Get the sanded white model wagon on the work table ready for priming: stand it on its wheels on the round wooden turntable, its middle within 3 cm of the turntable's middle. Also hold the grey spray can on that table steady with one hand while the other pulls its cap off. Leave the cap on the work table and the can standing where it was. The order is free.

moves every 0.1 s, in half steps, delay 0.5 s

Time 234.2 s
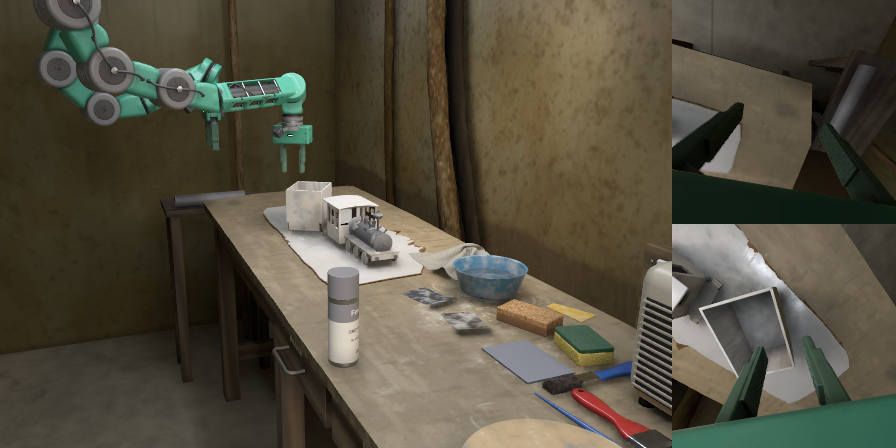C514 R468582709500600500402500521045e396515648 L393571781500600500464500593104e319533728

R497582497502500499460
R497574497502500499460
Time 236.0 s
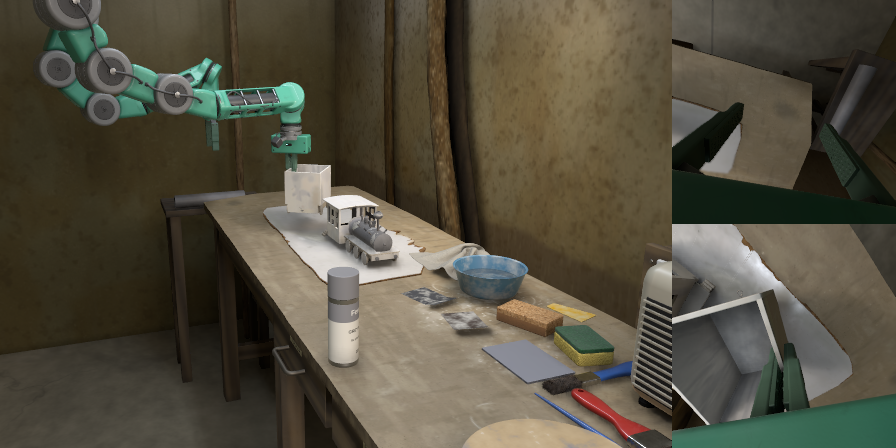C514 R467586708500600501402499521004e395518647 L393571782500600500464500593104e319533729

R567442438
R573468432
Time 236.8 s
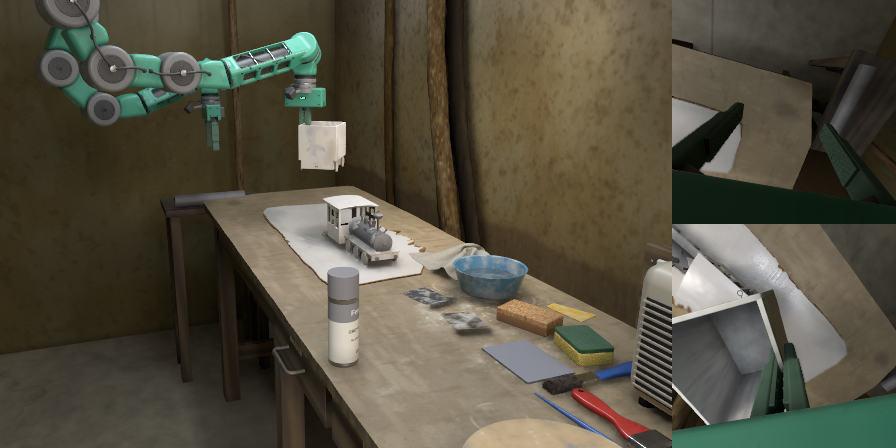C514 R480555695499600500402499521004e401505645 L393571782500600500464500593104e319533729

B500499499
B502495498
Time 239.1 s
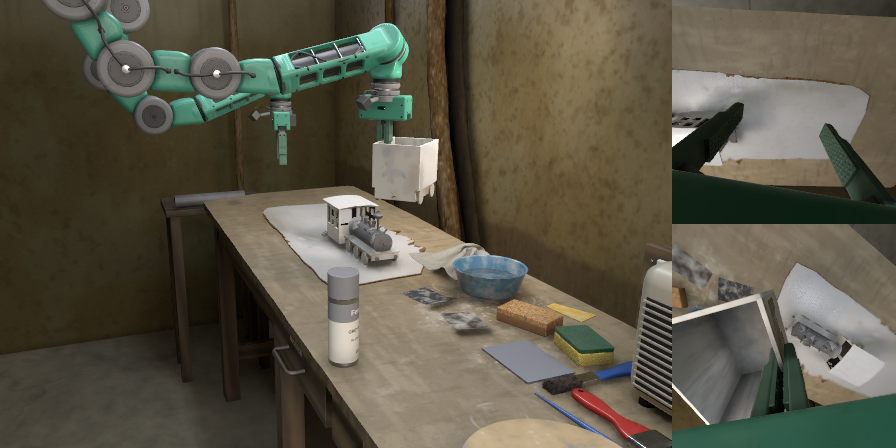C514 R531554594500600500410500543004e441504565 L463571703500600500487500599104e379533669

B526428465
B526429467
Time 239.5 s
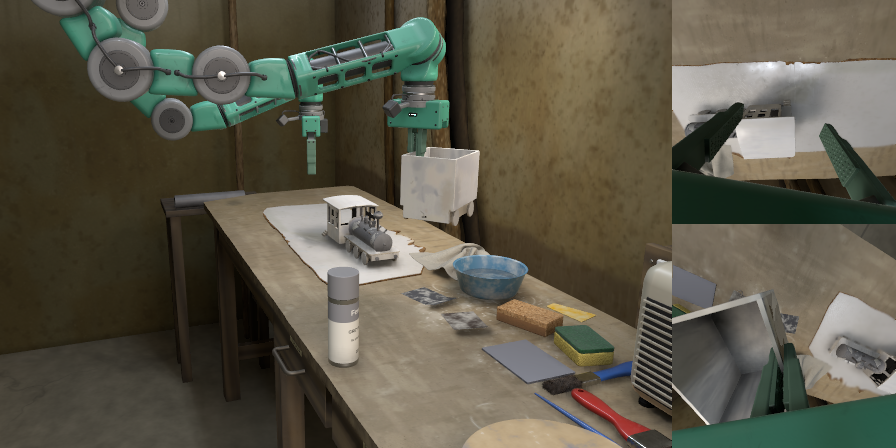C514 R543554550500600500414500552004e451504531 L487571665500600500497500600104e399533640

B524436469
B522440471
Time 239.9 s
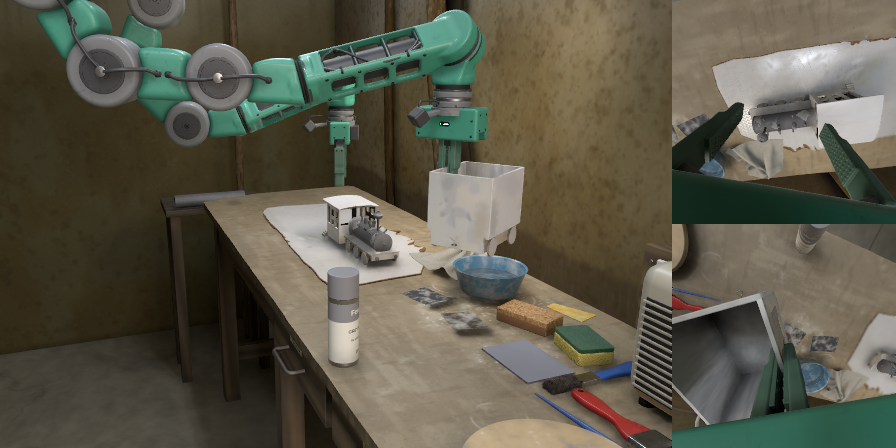C514 R551554505500600500420500560004e458504496 L506571626500600500506500600104e417533609

B518452477
B516456479
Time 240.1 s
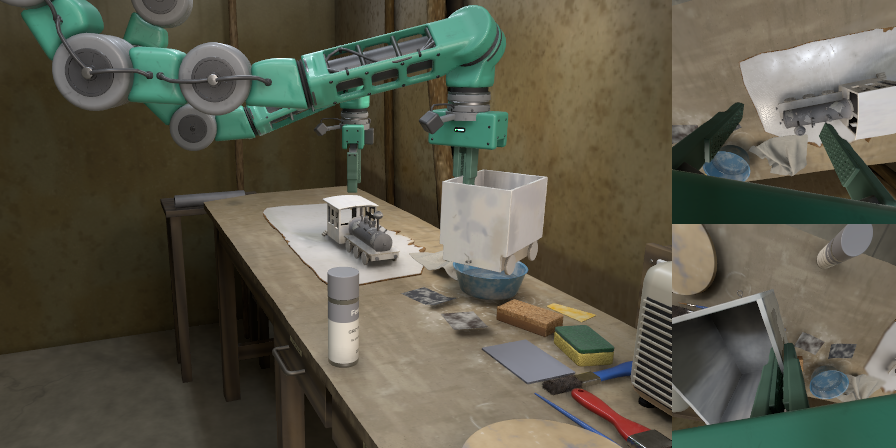C514 R553554484500600500423500564004e459504479 L514571606500600500511500599104e424533594

B515461481
B513465483
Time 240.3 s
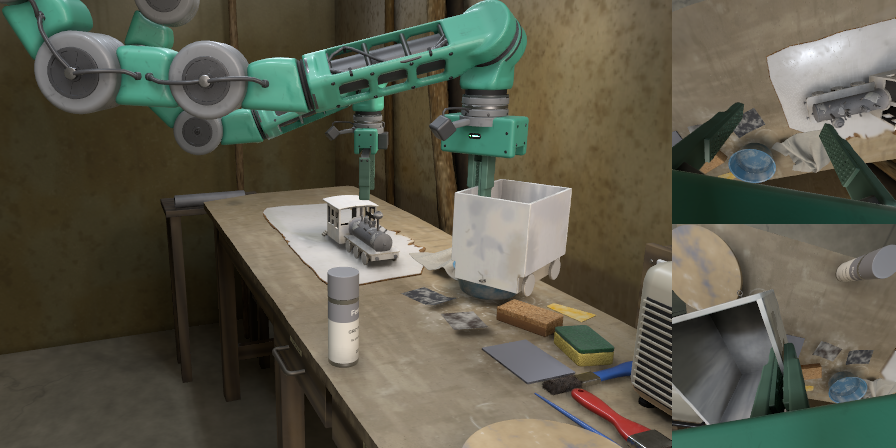C514 R554554465500600500426500567004e460504463 L520571589500600500515500599104e430533580

B511471486
B509476488
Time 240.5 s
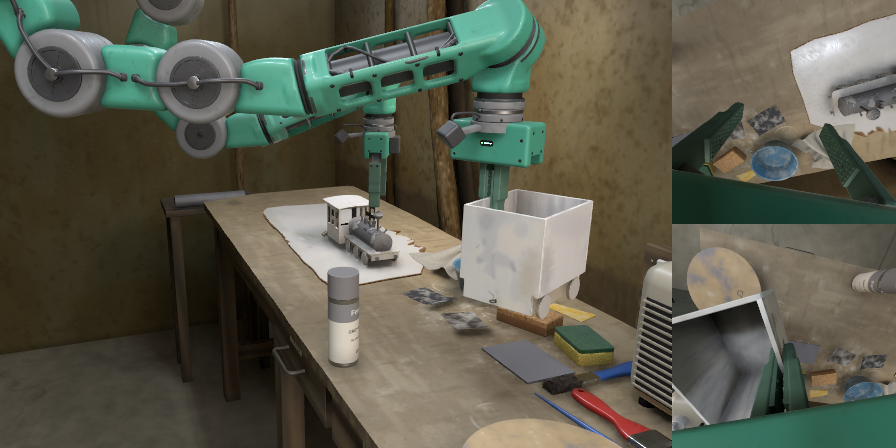C514 R554554448500600500428500570004e461504450 L525571573500600500519500598104e434533568

B507482491
B505487494
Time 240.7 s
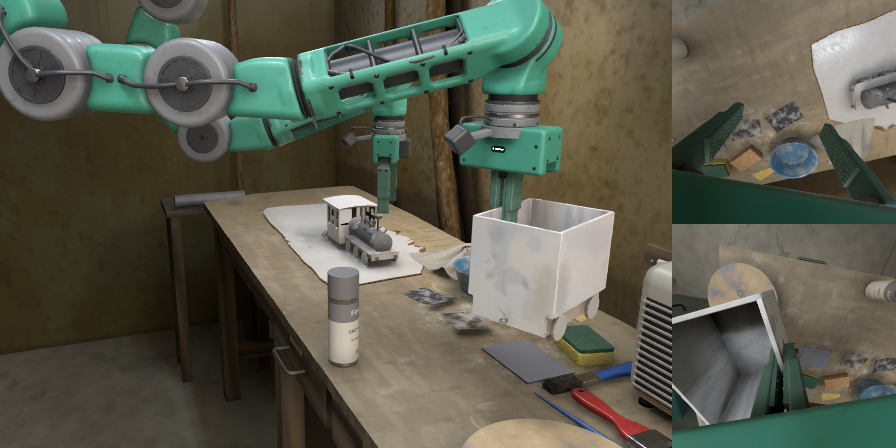C514 R554554434500600500430500572004e460504439 L529571560500600500522500598104e438533557

B503493497
hold
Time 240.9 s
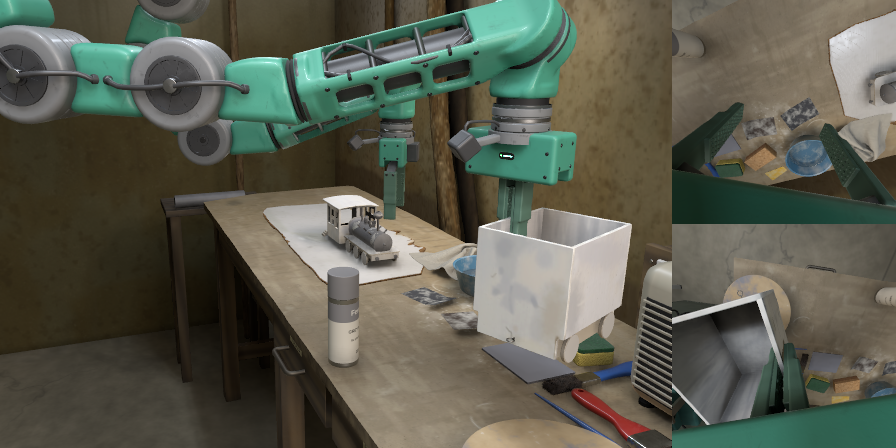C514 R554554422500600500432500573004e460504430 L531571549500600500524500597104e440533549

hold
hold
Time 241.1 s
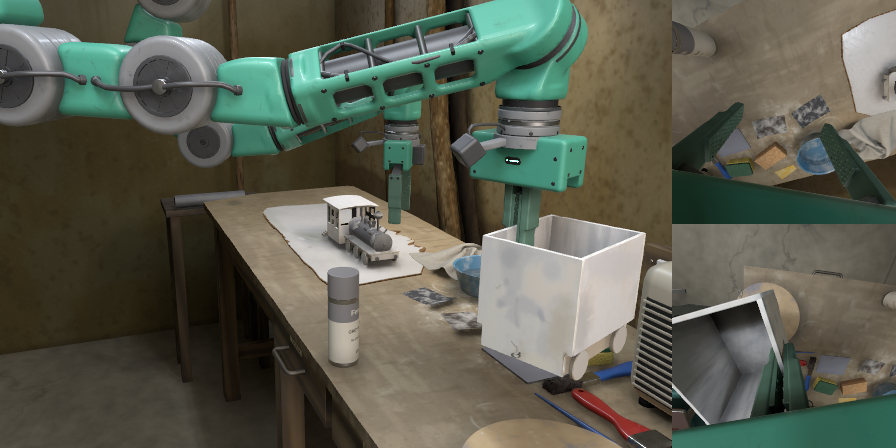C514 R553554414500600500433500575004e460504423 L533571541500600500526500597104e442533543

hold
hold
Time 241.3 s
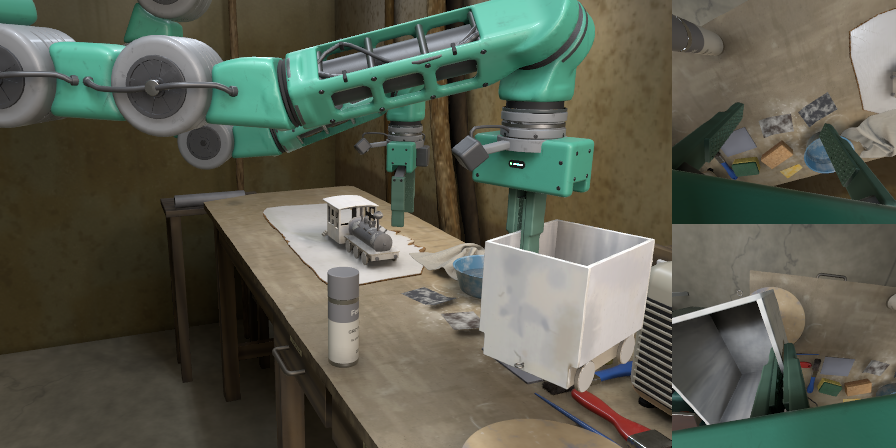C514 R552554410500600500434500575004e459504420 L534571537500600500527500596104e443533539

R506516509 L488504499504506501484
R512540518 L476510501512514501500
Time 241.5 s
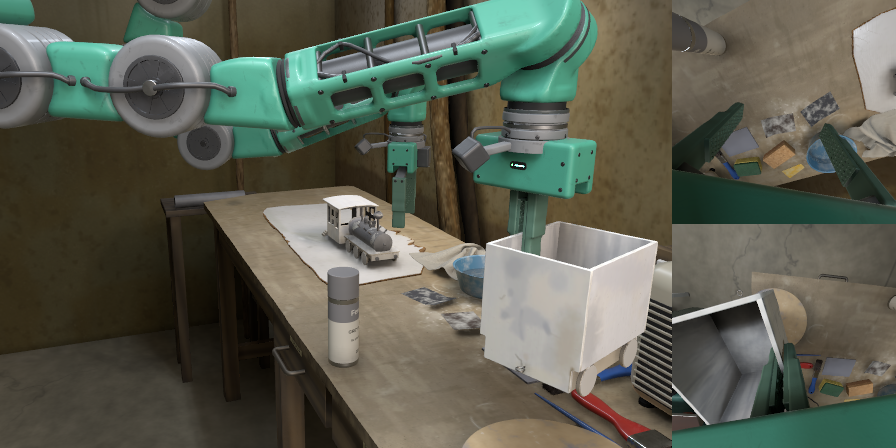C514 R552554409500600500434500575004e459504419 L534571536500600500527500596104e443533538

R516568527498498499500 L461516501518524502500
R518582527 L452518500521528502500
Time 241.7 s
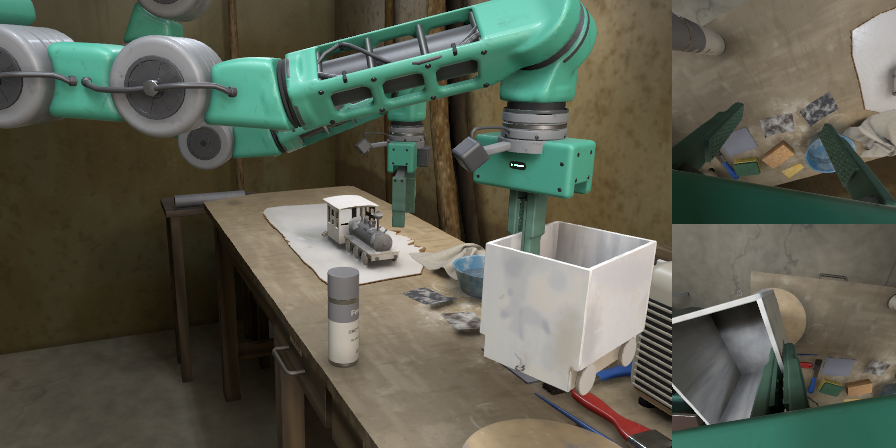C514 R552554410500600500434500575004e459504419 L534571536500600500527500596104e443533539

R517594525498498499500 L450518500522530503500
R512598518 L447520501522530503500
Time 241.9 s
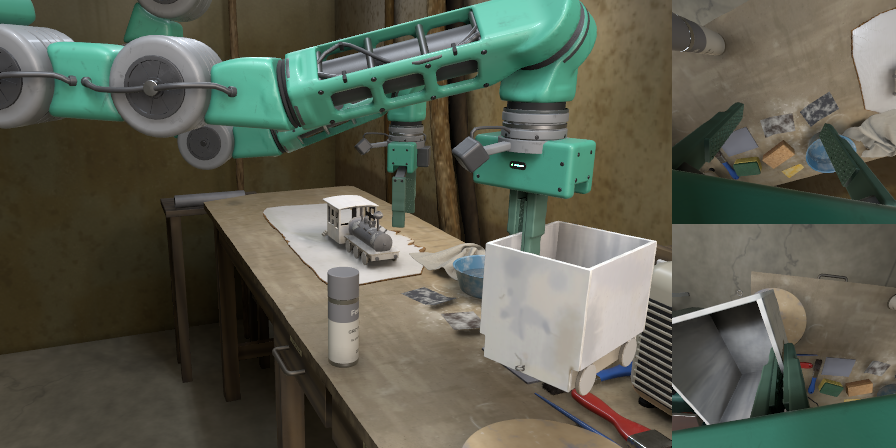C514 R552554409500600500434500575004e459504419 L534571536500600500527500596104e443533539

R508596513 L450520500522532503500
R507590507499500497500 L450520500523532501500
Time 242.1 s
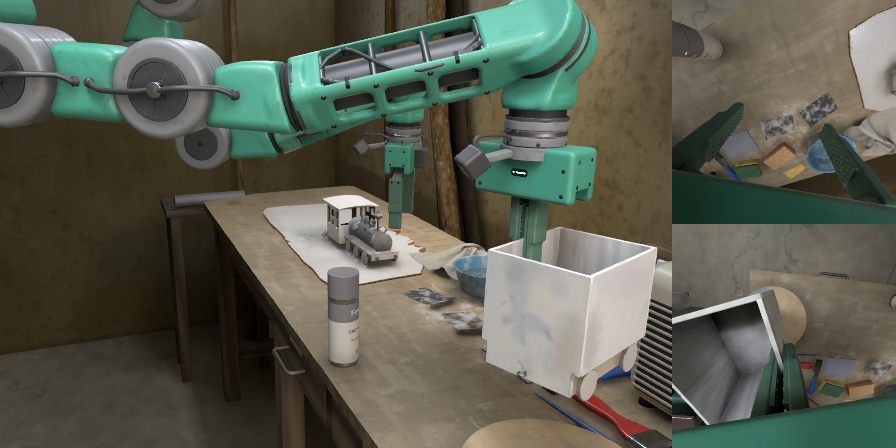C514 R553558411500600500434500575004e460505420 L532572536500600503531497595104e441533538

R505572503 L451518501523530501500
R503552499 L452516500522528503500
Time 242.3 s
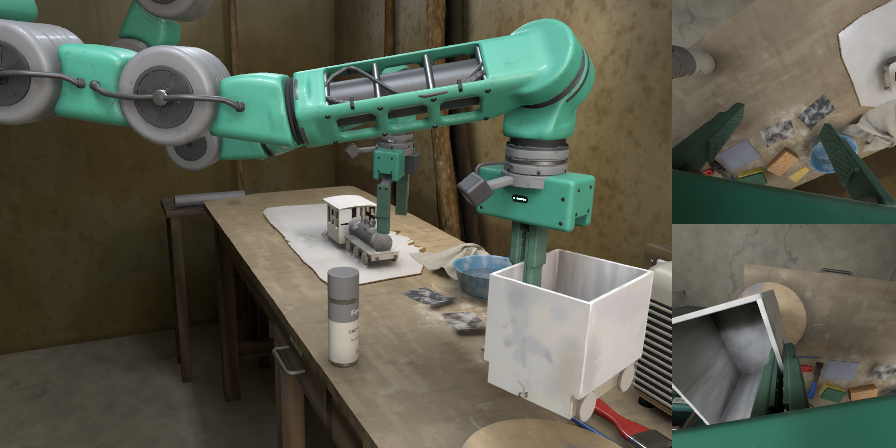C514 R555566414500600500434500575004e461507421 L527574536500599510540491591100e436534538

R503530499 L462512499518522502500
R503520499 L476510501512516501500
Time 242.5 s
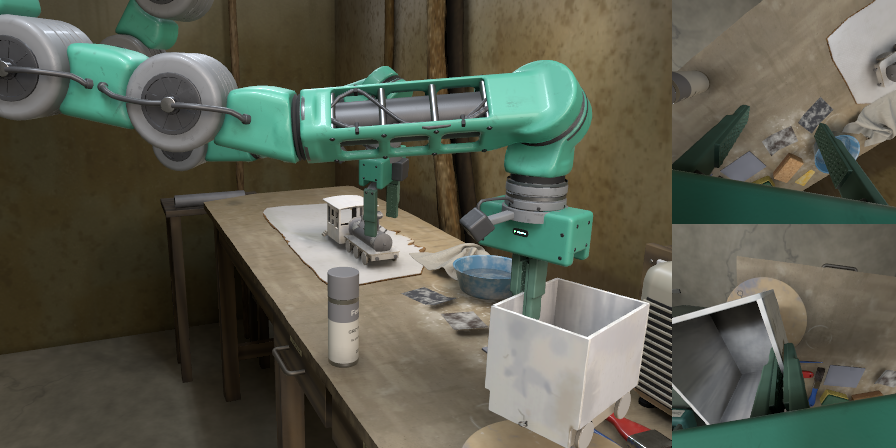C514 R556576416499600500433500574004e462508421 L522575536501598518549484585088e431534539

R503510499 L489504502
L497502501502504501500
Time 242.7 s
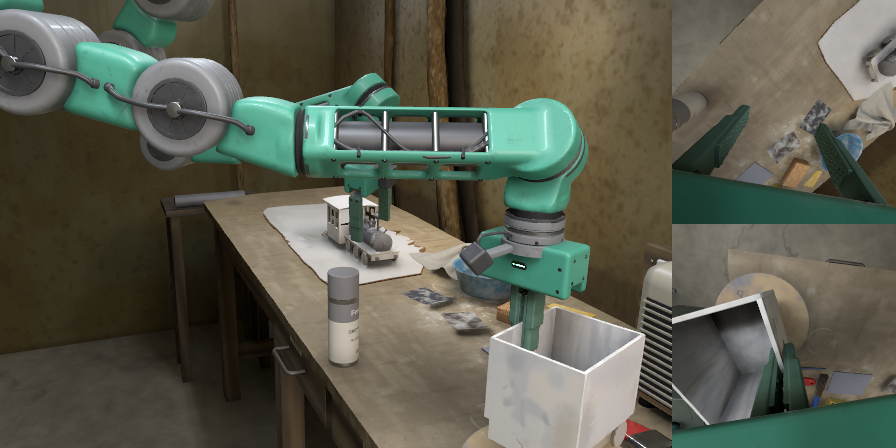C514 R557585416500600500433500574004e464509422 L517577536503597525559478578088e425534540

hold
hold
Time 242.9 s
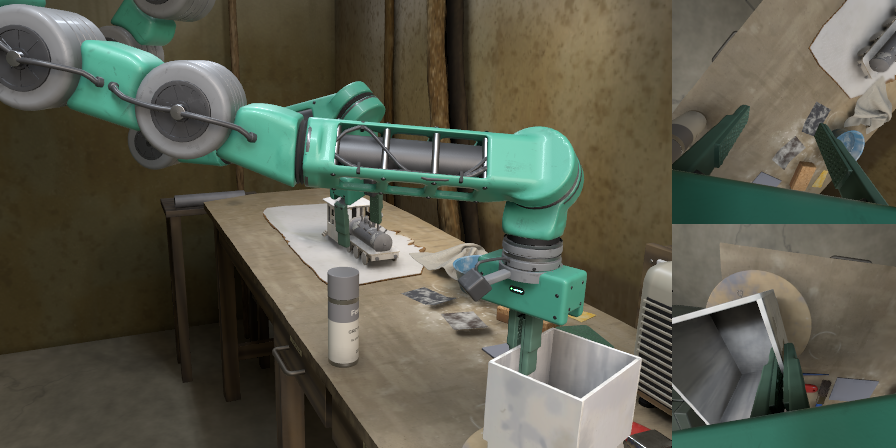C514 R557591417500600500433500574004e464510422 L512579537505594533566472570088e419534542

hold
R500498500498500499500
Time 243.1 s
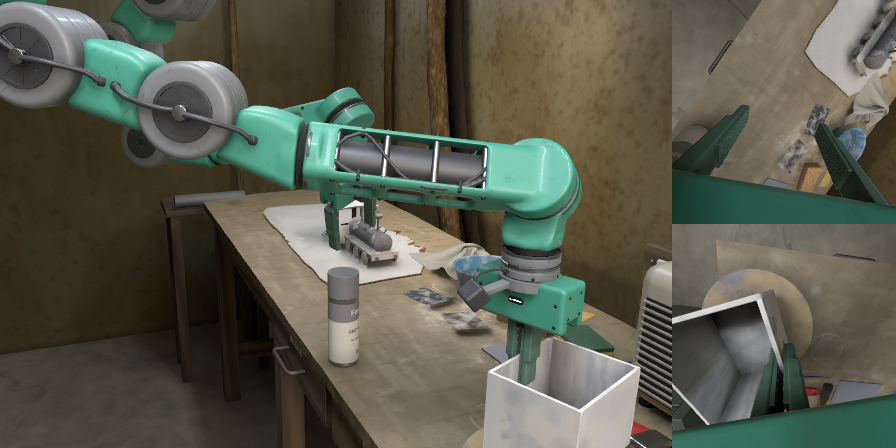C514 R557594417500600500433500574004e465510422 L509580537507593537570469564088e416533544

hold
hold
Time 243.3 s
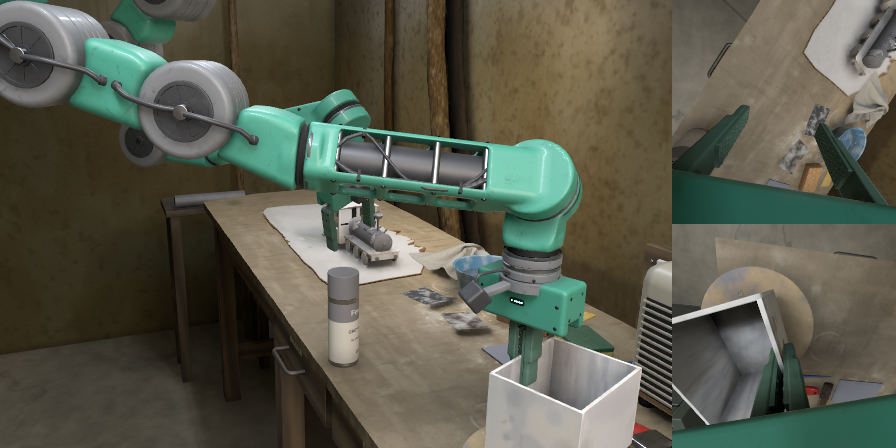C514 R557594417501600500433500574004e465510422 L509580537508593537571469563088e416533544

hold
R500498500
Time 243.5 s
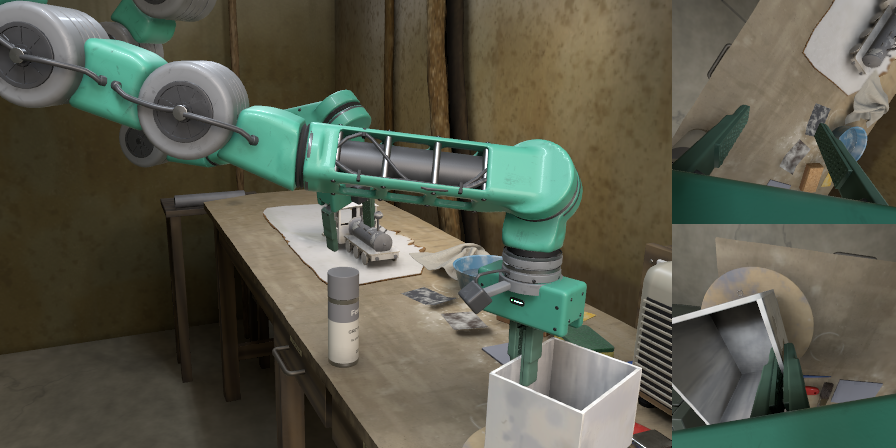C514 R557594417501600500433500574004e465510422 L509580537507592537572469563088e416533544

hold
hold
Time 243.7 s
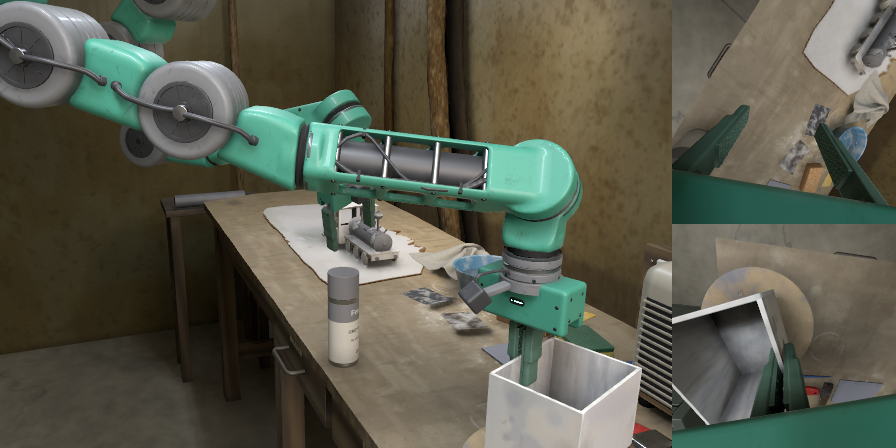C514 R557594417501600500433500574004e464510422 L509580537507592537572469563088e416533544

hold
hold
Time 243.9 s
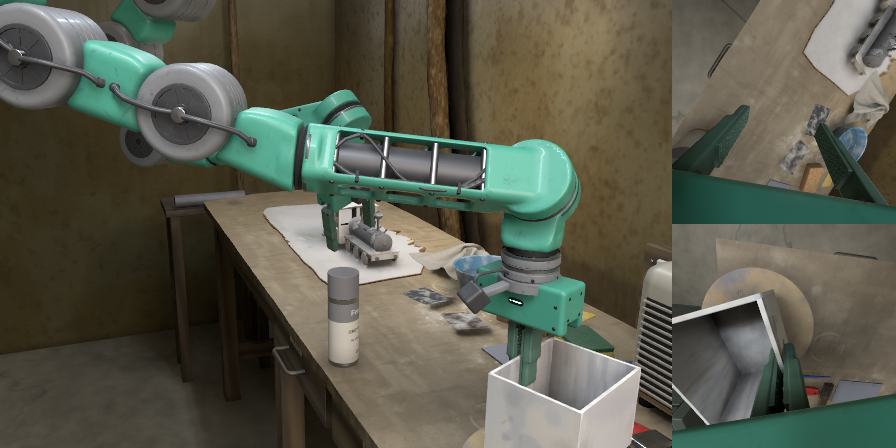C514 R557594417501600500433501574004e464511422 L509580537507593537572469563088e416533544

R503500499500500500530 L489502498504506501500
L479504496512516501500
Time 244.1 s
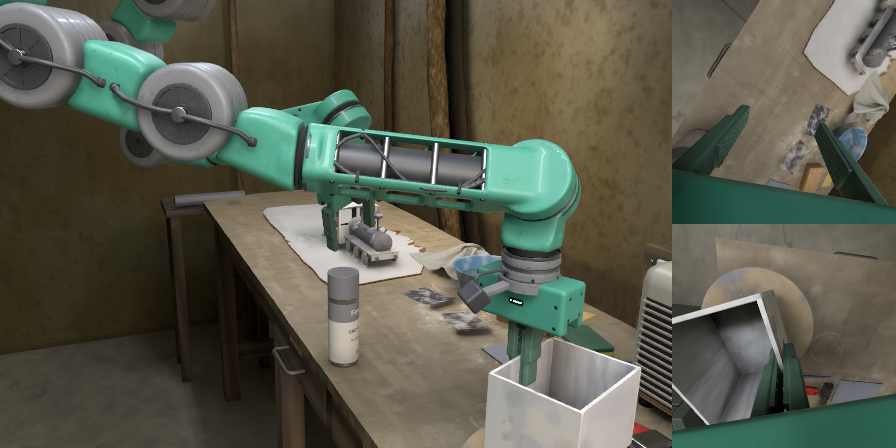C514 R557594417501600500433501574004e464511422 L509580537507593537572469563088e416533544

L467508492521526502500
L464508488523530501500
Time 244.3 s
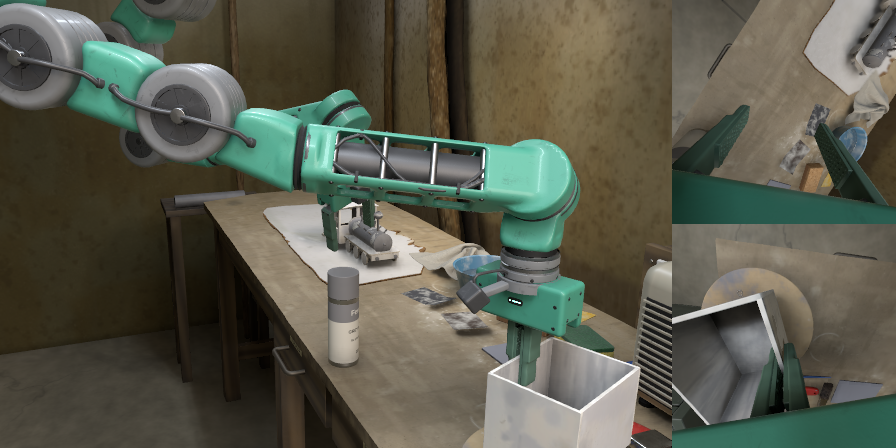C514 R557594417501600500433501574004e464511422 L509580537507593537572469563088e416533544

R497502501 L464508486525534502500
L467506485525534502500
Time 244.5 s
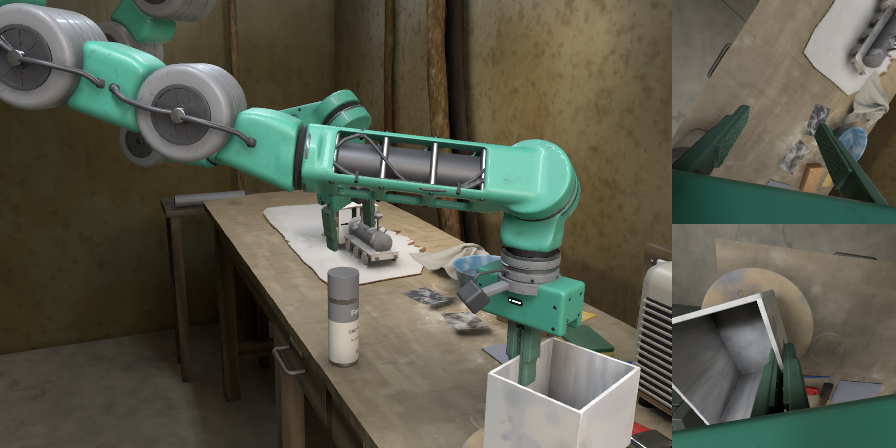C514 R557594417501600500433500574004e464511422 L509580537507593537572469563088e416533544

L467504481525534502500
R500496500 L469502477525534502500e502498540
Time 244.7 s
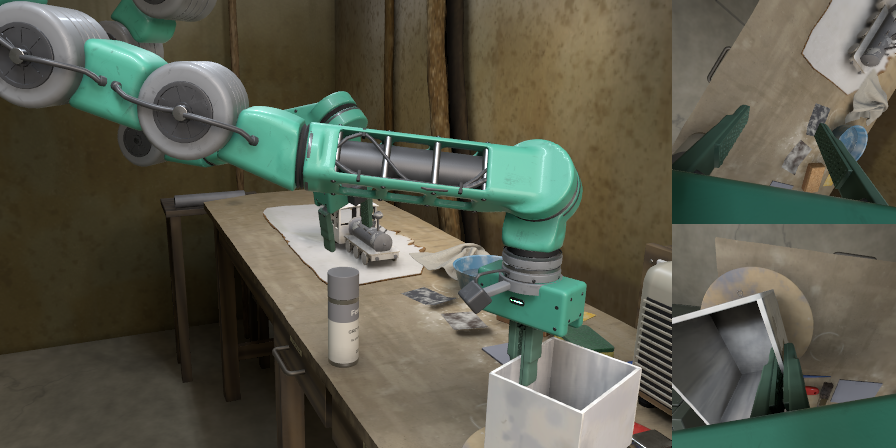C514 R557594417501600500433500574006e465510422 L507581536509591540574467558088e414533546

R500476500499500502500 L472502474525534502500e512500537
R500450500 L472502470525534502500e518502534
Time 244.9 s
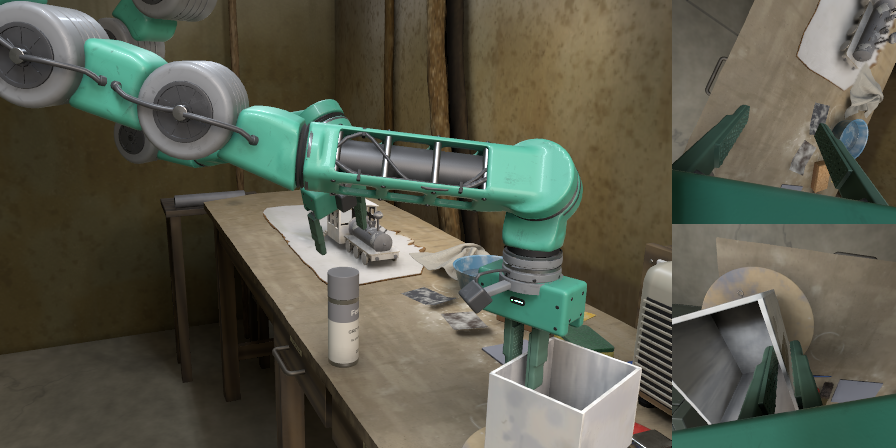C514 R557594417501600500433500574022e465510422 L504581535513588546580463548088e411532549

R502416501e497492501 L473500468525534502500e524496528
R497402505e494500501 L475500462525534502500e532496521
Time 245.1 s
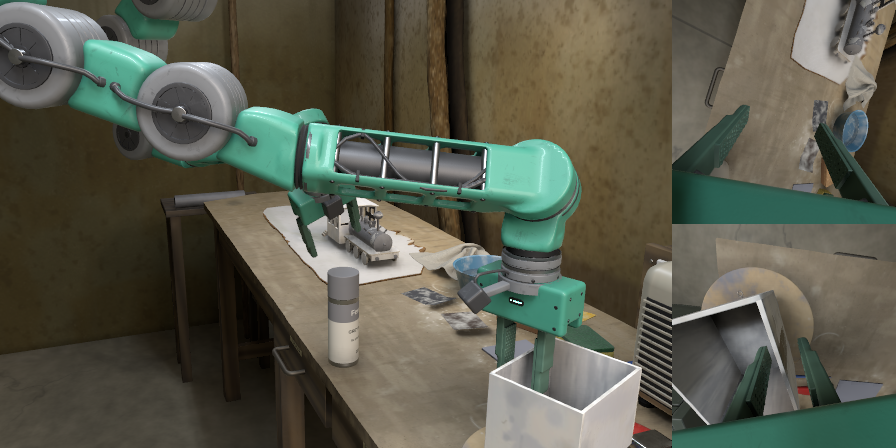C514 R557594417501600500433500574036e464510422 L500582534518584552585460534088e410531553

R482404527500504500500 L474500459527534503500
R465424553500508500540 L475500455525532502500
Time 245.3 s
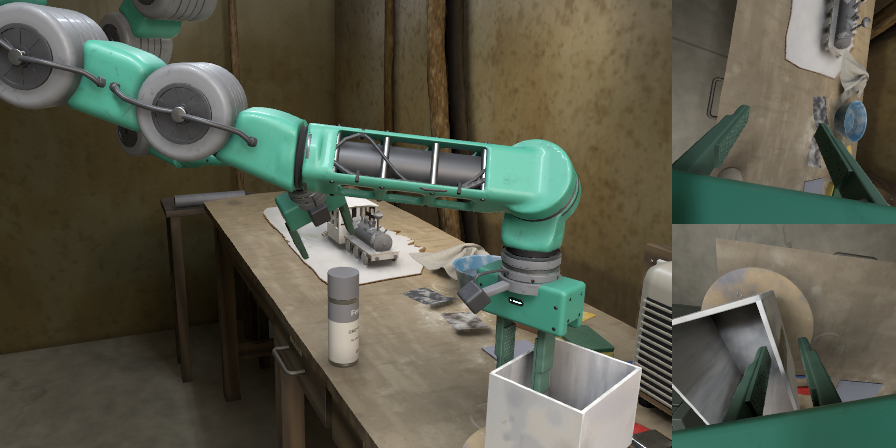C514 R557594417501600500433500574036e464511422 L497582531524579556588458521088e410530557

R446460577502510501540 L474500452525532502500
R438490591501510503540 L475500450525534502500
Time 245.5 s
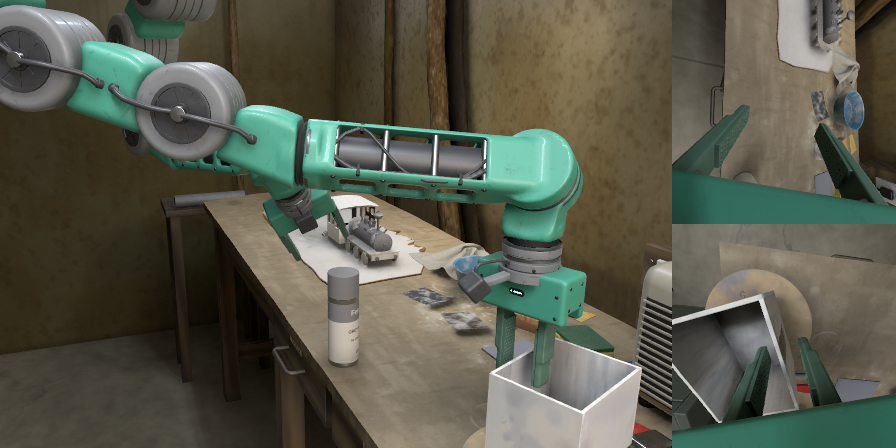C514 R557589417500600500433500574036e464510422 L494582529531574560590458506088e411530561

R433510594501510503540 L477500444525534502500
R433512597499510502540 L477502441525534502500
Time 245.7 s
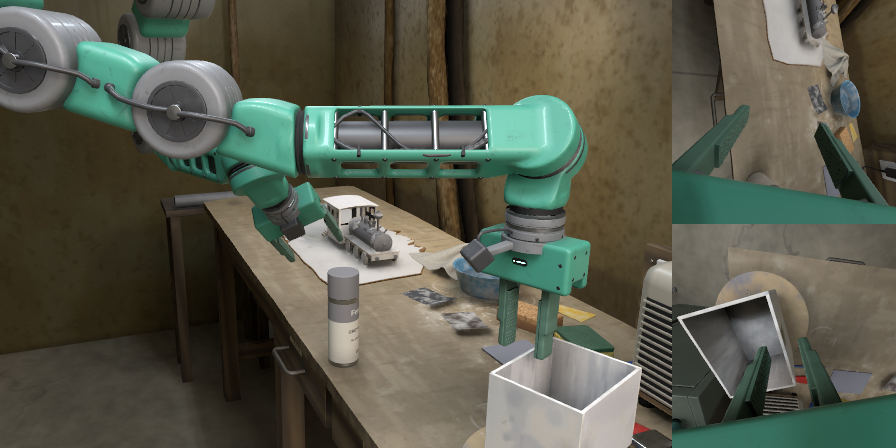C514 R557580417500600500433500574036e463510422 L492582525537569562590458492088e414530563

R433512594500512500536 L477508437524534504500
R434512596500512500500 L480514436524534504500
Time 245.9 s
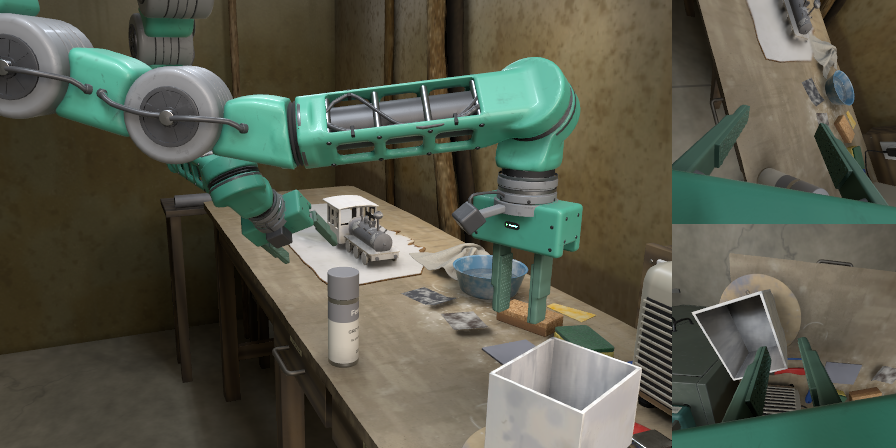C514 R554571421501600499435501576036e459512424 L490582521544564563589460478088e418530564

R433512597502510501500 L489526437525534502500
R433512597501510503500 L497538440525534502500
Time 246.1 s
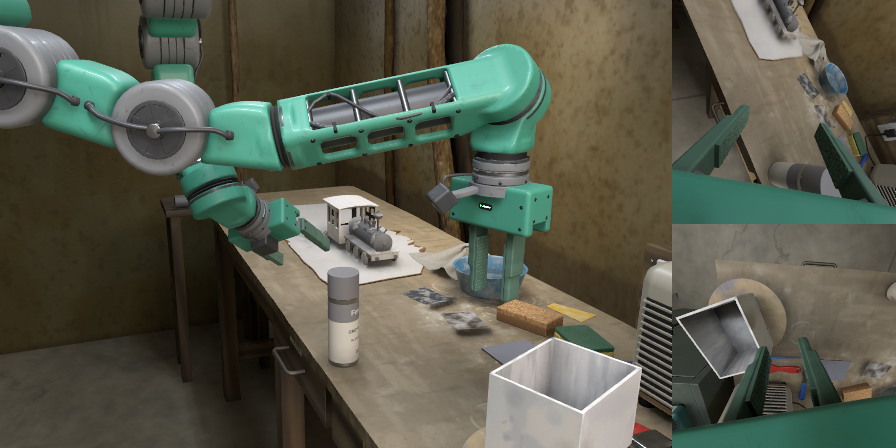C514 R548570430500600500438500578037e454516427 L487582516551558563586463464088e422530563

R435512594501510503500 L512552446525534502500
R434512596500510500500 L527558453525534502500
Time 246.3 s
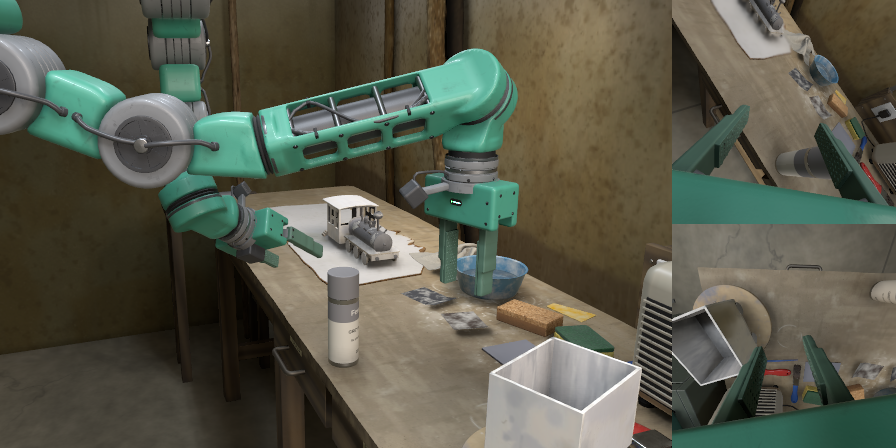C514 R542571440500600499440501580052e448520430 L485582510558553562581467451088e426530561

R434510596500510500500 L540562464525534502500
R434510596502510501500 L546560470522532503500
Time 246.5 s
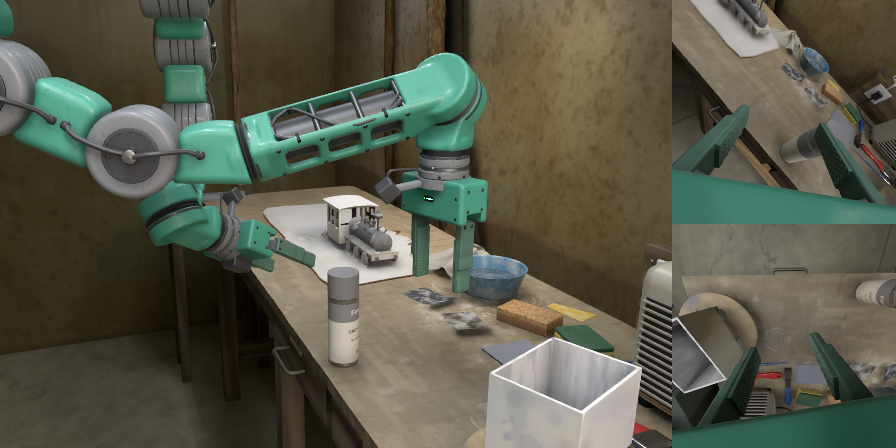C514 R535572449501600499444501583070e443523433 L483583503565549559575473440088e428530557

R438510593502510501500 L543552478518526502500
R440510587502510501500 L534536484511520502500
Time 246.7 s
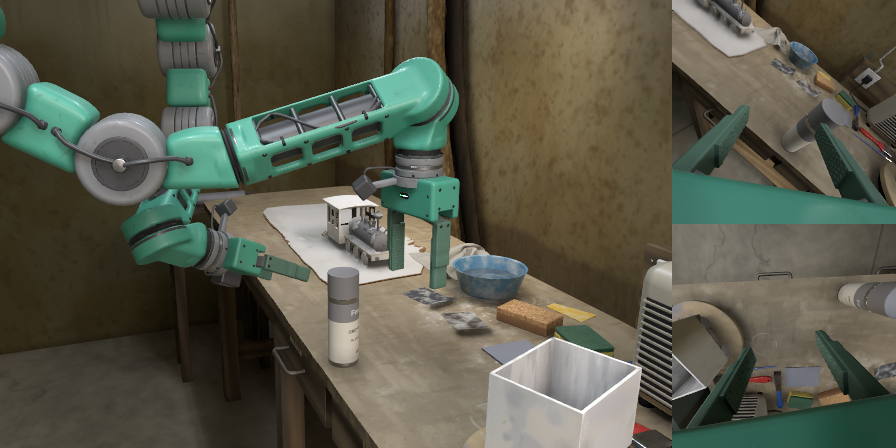C514 R529573458500600499447501585080e438526435 L482587498571544555568479429088e430532553

R450510572500508500500 L520520492506512502500
R465506553500506500500
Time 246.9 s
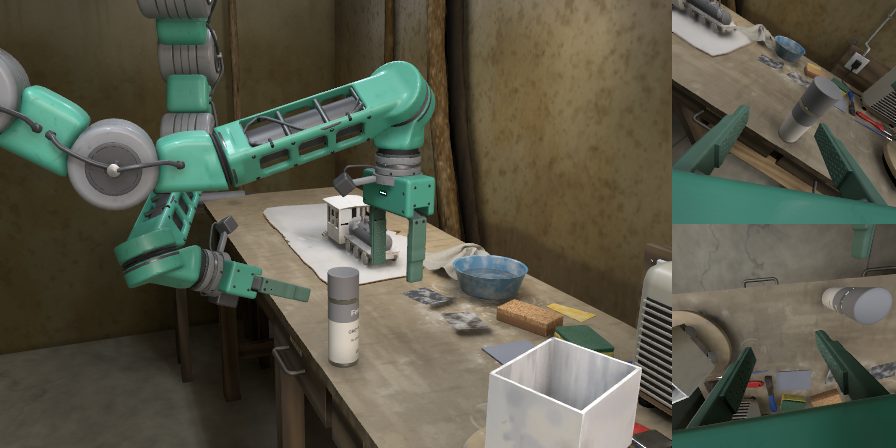C514 R522574468500600499450501586080e434528438 L484593492577539550559487420088e431535549

R482504527
R494500508
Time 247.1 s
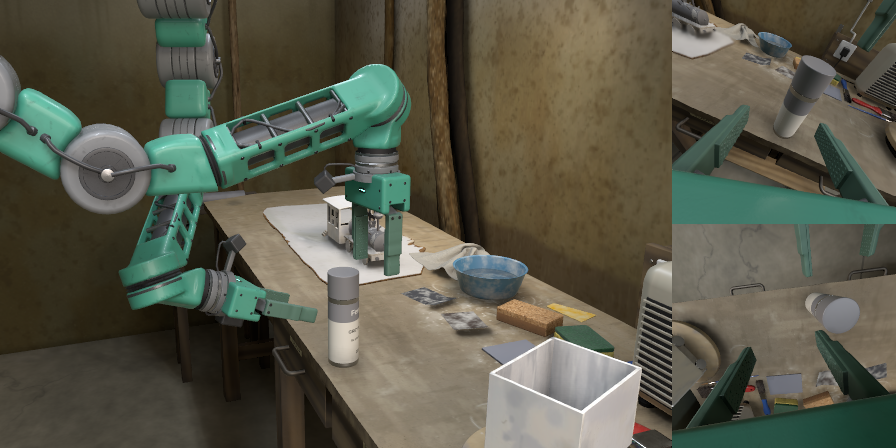C514 R515575477500600499453501588080e431529440 L489599489582536545550494414088e431537547

hold
hold
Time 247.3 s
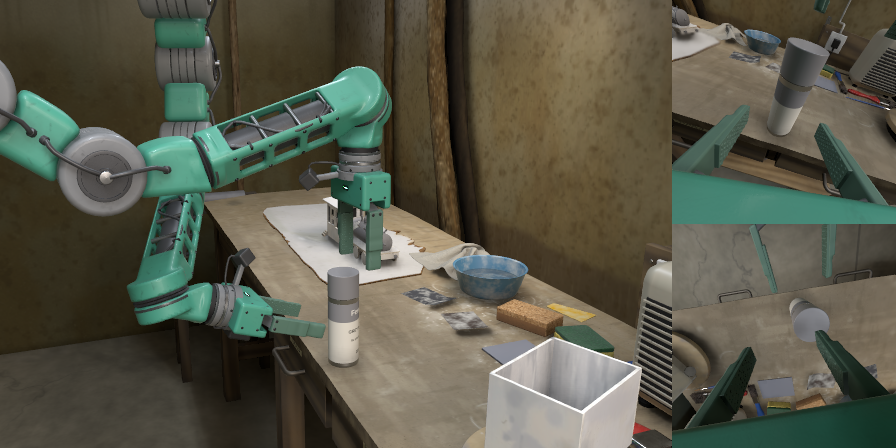C514 R509576486500600499456501590080e428531442 L492603487585534541544499410088e430538546

R500512500 L516506508500500500497
R500526500 L532514517
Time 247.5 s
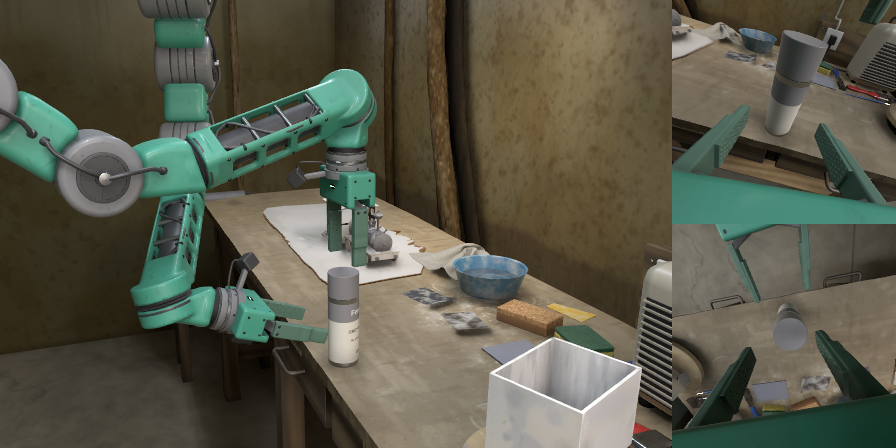C514 R505577492500600499458501591080e427531443 L493604487585534539542500409088e430538546

R499542502502500501500 L547520527
R498548503 L555522529500502500500
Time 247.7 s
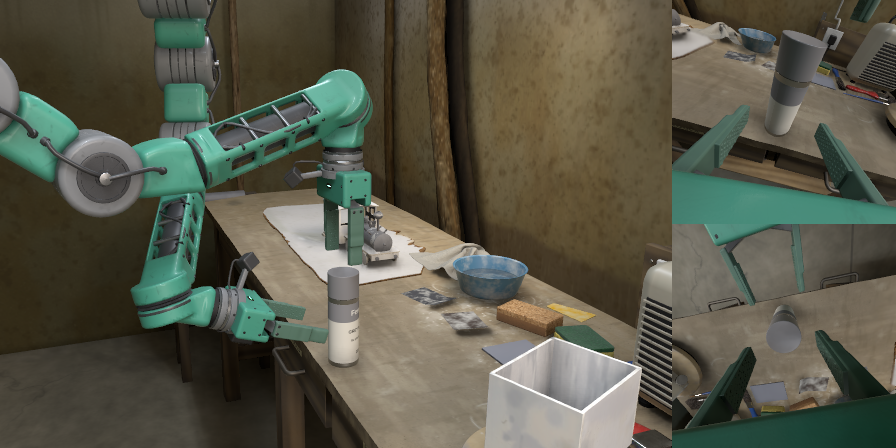C514 R505577493500600499459501591080e427531443 L493604487585534539542500409088e430538546

R497552501 L559524530
R499548502500502500495 L557526530500502500483
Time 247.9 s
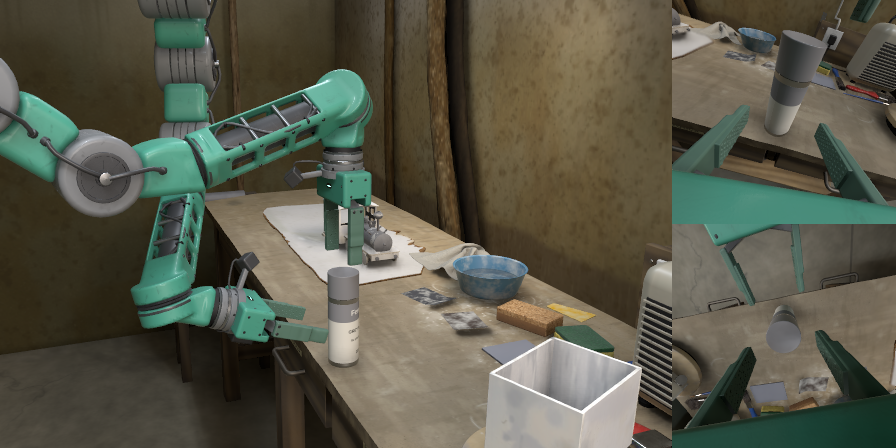C514 R505577493500600499458501591080e427531443 L493604487585534539542500409088e430538546

R499538502 L547520524
R499528502501500498500 L534514518
